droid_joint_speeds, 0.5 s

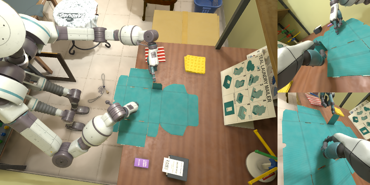R joints 67 29 -30 109 49 -92 -3, 707 -114 787, -11 -10 -99, 70 70 -15, 0, tips 44 96 117, 41 138 149, 8 50 80. L joints 77 35 -26 80 82 -80 -51, 833 233 811, 6 -15 -99, -33 93 -16, 0, tips 44 -96 117, 36 -171 126, 8 -50 80. Torso joints 352. Base. Camera 849 -447 1881, -8 41 -91, 99 12 -3

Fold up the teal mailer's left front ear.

[0.00, 0.00, 0.00, 0.00, 0.00, 0.00, 0.00, 1.00, 0.000, 0.000, 0.000, -0.001, -0.002, 0.001, 0.000, 0.000, 0.000, -0.68, 0.34, 0.37, 0.62, 0.18, 0.36, 0.16, 1.00, 0.000, 0.000, 0.000, 0.000, -0.002, -0.001, 0.000, 0.000, 0.000, -0.001, 0.000, 0.000, 0.000]
